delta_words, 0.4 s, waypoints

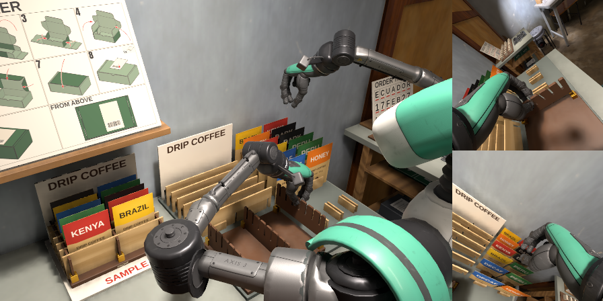R 185 468 1033, -8 99 11, -57 -14 81, 9, tips 15 35 124, 24 59 126, 6 59 126, -10 40 66, -21 40 59. L 199 666 856, 11 99 7, -81 13 -57, 0, tips 15 -39 124, 24 -54 125, 5 -54 125, -10 -43 56, -22 -41 52. Base. Camera 784, 1 52 85, 100 -2 0

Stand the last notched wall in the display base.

R right 0t500500500i500500500m500500500r500500500l500500500 L right 1 down 3 away 1 tipaway 0t502477490i497511495m500512494r500500499l502502502 B500500500
